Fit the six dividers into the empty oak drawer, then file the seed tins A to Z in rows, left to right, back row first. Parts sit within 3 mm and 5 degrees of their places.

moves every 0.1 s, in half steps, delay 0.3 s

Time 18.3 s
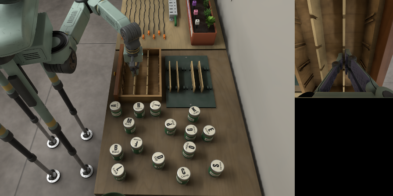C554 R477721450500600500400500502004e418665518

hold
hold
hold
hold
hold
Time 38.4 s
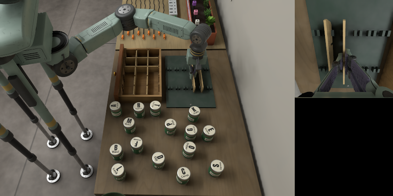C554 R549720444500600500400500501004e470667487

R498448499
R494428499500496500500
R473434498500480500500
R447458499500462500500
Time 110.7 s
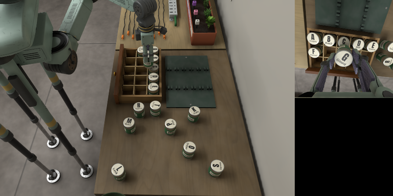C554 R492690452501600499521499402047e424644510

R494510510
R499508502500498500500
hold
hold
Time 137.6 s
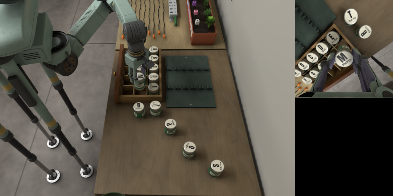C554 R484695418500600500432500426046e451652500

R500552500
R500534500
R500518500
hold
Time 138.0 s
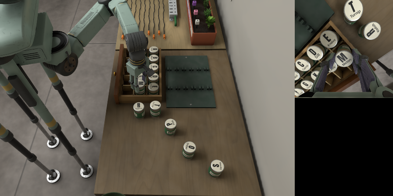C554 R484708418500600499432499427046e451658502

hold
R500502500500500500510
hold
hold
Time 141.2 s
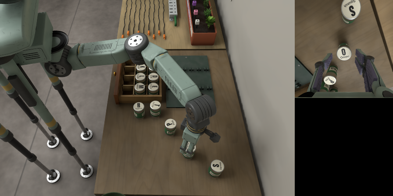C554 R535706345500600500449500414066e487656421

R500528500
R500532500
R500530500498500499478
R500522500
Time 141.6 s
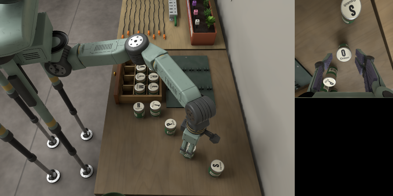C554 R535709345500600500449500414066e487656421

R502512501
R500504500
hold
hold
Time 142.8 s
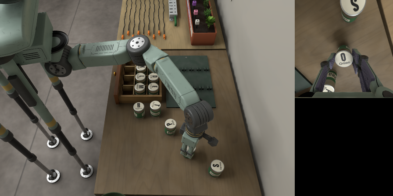C554 R535714345501600500449500414046e488659422

R490398520502498501500
R480414542
R465446575499496502500
R452476604499492502500
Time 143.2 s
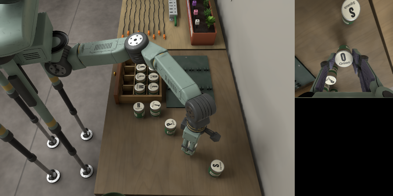C554 R535703345501600500449500414046e487654421

R443494622501490503500
R438500631501492503500
R439502629501492503500e460498637
R438502631501492503500
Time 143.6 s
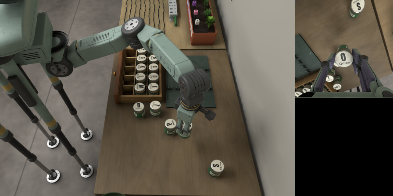C554 R528690359501600499452500412046e484646437

R438502631501492503500
R437500630501490503500
R438500628501490503500
R438502631501492503500
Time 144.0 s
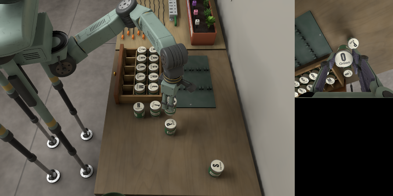C554 R516690386501600499457500409046e476645466

R437502633501492503500e405522601
R438500631501490503500e398526593
R438500631501490503500e390530586
R439500629502492501500e382524574
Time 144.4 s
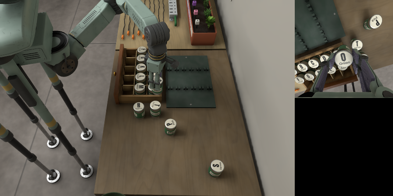C554 R503690413501600499463500407046e459646491

R438502631502492501500e362504560
R437502633501492503500e350498548
R439500629501492503500e352492530
R440500627502492501500e359500518
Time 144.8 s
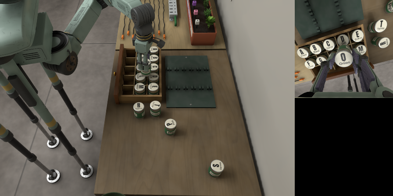C554 R490690439501600499469500405046e436651509

R446500614502492501500e372490503
R454502596502494501500e397494497
R470504566502496501500
R483510536
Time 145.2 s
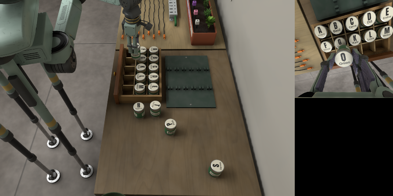C554 R479690463500600500474499403046e405651516

R495510513500498500500
R501508503
hold
hold
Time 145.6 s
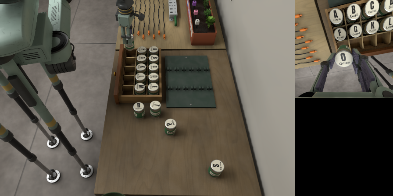C554 R470691481500600500478500402046e390651516

hold
R498504499
R498510499
R498528499
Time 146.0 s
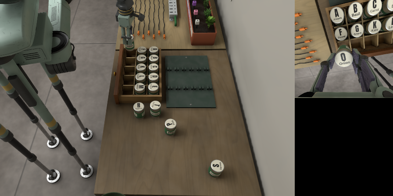C554 R470692481500600500479500402046e390652516

R500544500499500497500
R500560500
R500564500
R498560499
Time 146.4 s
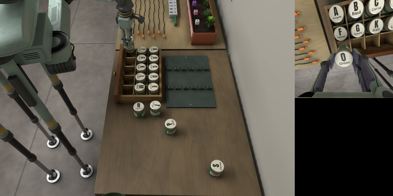C554 R470697481500600500479500402046e389653516

R500552500
R500534500
R500520500
hold
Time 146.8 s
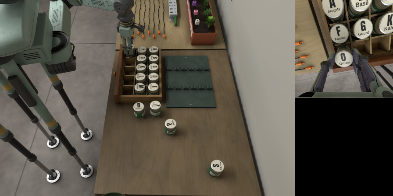C554 R470709481501600500479500402046e388660518

hold
R500502500500500500510
hold
hold
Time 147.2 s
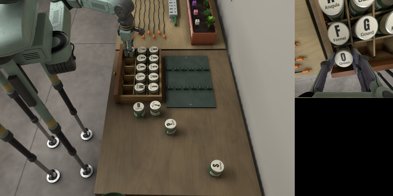C554 R470713481501600500479500402046e388662518

hold
hold
R500492500
R501482498
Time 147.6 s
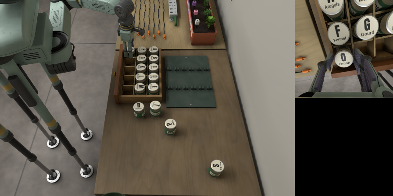C554 R470713481501600500479500402057e388662518

R500464496502502501500
R504454489502508501500
R516462465500518500500
R529478436500532500509
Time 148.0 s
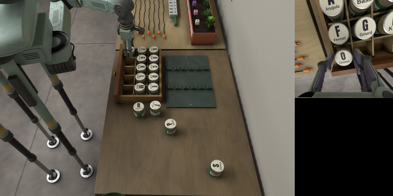C554 R470711480501600500478500402057e388661518

R542492406500546500500
R550498385500556500500
R551500379500560500500
R554500374500564500500
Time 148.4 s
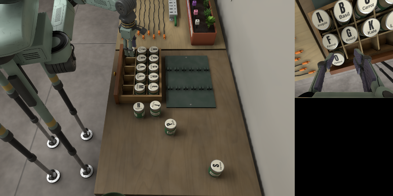C554 R474704471501600500462501407058e395657518

R553500376500562500500
R554500374500564500500
R554500374500564500500
R554500374500562500500
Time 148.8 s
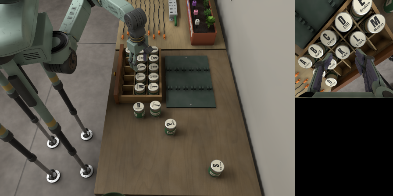C554 R485704446500600501426501432066e422654514

R556500375498562499500
R557500373498564499500
R556502375498562499500
R554502374500562500500
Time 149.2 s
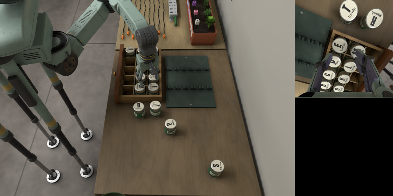C554 R496703420500600501404500471066e451652501

R556500375498564499500
R555500381498560499500
R549502394498554499500
R540506414499544497500
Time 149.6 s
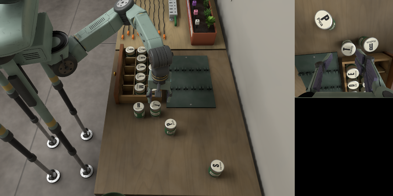C554 R507704393499600501401499516066e472653479

R527510446499528497500
R515514474498514499500
R506514494498504499500
R503508499
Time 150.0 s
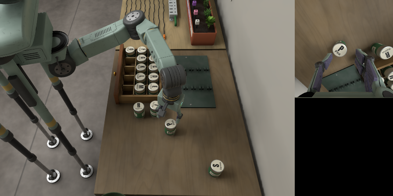C554 R516704373500600501414499551066e483656457

hold
hold
R502504501
R502508501
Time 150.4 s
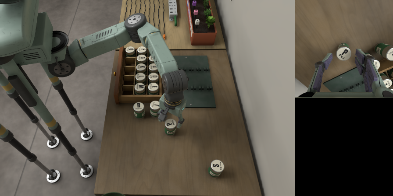C554 R518706371500600500416500554066e485657454

R501518503
R499528502498498499500
R500532500
R502532501500500500478
R502522501
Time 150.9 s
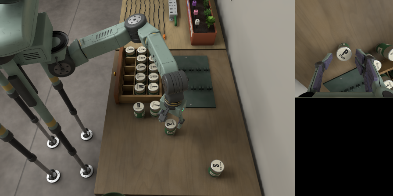C554 R518708371500600500415500553066e485658454

R500512500
hold
hold
hold
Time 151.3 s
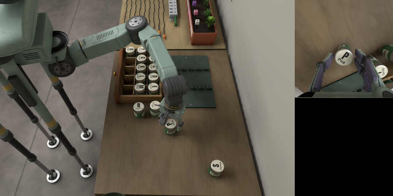C554 R518714371500600500415500553059e485661455

R500488500
R500472500500500500496
R500436500
R498406503500496500500
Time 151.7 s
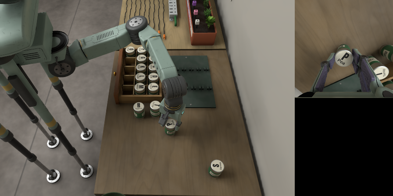C554 R518715371500600500415500553047e485661455

R489400519500482500500
R477414542500464500500e477460531
R464448576500438500500e465472570
R451478601499416502500e448474599
